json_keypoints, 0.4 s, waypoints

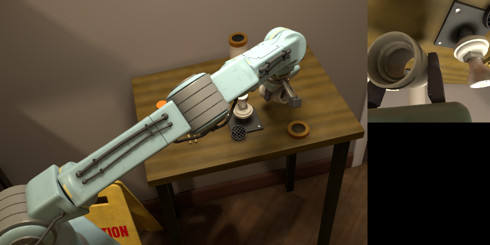R 732 -135 84, 5 24 -97, -98 21 0, 52. Camera -33 -602 922, 48 51 -71, 63 -77 -13
{"arm": {"points": [726.0, -164.1, 199.8, 767.3, -142.4, 83.5, 696.6, -127.5, 83.6]}}

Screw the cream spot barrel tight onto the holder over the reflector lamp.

{"arm": {"points": [711.5, -104.5, 251.6, 743.0, -126.6, 133.6, 680.1, -125.2, 133.4]}}
